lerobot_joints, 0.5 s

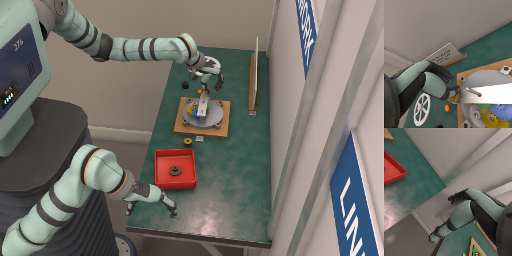R joints 17 14 -22 126 49 -118 58, 409 -115 162, 0 0 -100, 96 26 0, 81, tips 13 -10 103, 18 89 104, 3 90 105. L joints 6 36 3 105 40 -95 74, 440 444 92, 0 0 -100, -79 -61 0, 23, tips 21 -25 103, 20 -61 105, 5 -61 105. Torso joints 334. Base. Camera 614 -592 928, -16 70 -70, 97 23 1
{"right_j1.pos": 16.7, "right_j2.pos": 13.7, "right_j3.pos": -22.0, "right_j4.pos": 125.7, "right_j5.pos": 48.9, "right_j6.pos": -118.2, "right_j7.pos": 58.5, "right_grip.pos": 100, "right_thumb_x.pos": 12.7, "right_thumb_y.pos": -10.4, "right_thumb_z.pos": 103.3, "right_index_x.pos": 17.8, "right_index_y.pos": 89.0, "right_index_z.pos": 104.3, "right_middle_x.pos": 3.4, "right_middle_y.pos": 89.6, "right_middle_z.pos": 105.3, "left_j1.pos": 5.5, "left_j2.pos": 36.4, "left_j3.pos": 2.5, "left_j4.pos": 104.6, "left_j5.pos": 40.1, "left_j6.pos": -94.9, "left_j7.pos": 73.8, "left_grip.pos": 29, "left_thumb_x.pos": 20.5, "left_thumb_y.pos": -25.1, "left_thumb_z.pos": 102.9, "left_index_x.pos": 20.2, "left_index_y.pos": -61.0, "left_index_z.pos": 105.3, "left_middle_x.pos": 5.4, "left_middle_y.pos": -61.2, "left_middle_z.pos": 104.9, "t1.pos": 334.1, "forward.pos": 0.0, "left.pos": 0.0, "turn_left.pos": 0.0}

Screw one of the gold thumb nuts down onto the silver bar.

{"right_j1.pos": 16.9, "right_j2.pos": 13.8, "right_j3.pos": -21.9, "right_j4.pos": 125.3, "right_j5.pos": 48.9, "right_j6.pos": -117.9, "right_j7.pos": 58.3, "right_grip.pos": 100, "right_thumb_x.pos": 12.6, "right_thumb_y.pos": -10.3, "right_thumb_z.pos": 103.3, "right_index_x.pos": 17.8, "right_index_y.pos": 89.0, "right_index_z.pos": 104.3, "right_middle_x.pos": 3.4, "right_middle_y.pos": 89.5, "right_middle_z.pos": 105.3, "left_j1.pos": 5.3, "left_j2.pos": 38.5, "left_j3.pos": 4.1, "left_j4.pos": 101.3, "left_j5.pos": 41.5, "left_j6.pos": -91.5, "left_j7.pos": 70.5, "left_grip.pos": 46, "left_thumb_x.pos": 9.8, "left_thumb_y.pos": -12.5, "left_thumb_z.pos": 104.0, "left_index_x.pos": 20.1, "left_index_y.pos": -60.8, "left_index_z.pos": 105.3, "left_middle_x.pos": 5.4, "left_middle_y.pos": -61.3, "left_middle_z.pos": 104.9, "t1.pos": 334.0, "forward.pos": -0.1, "left.pos": -0.1, "turn_left.pos": 0.0}
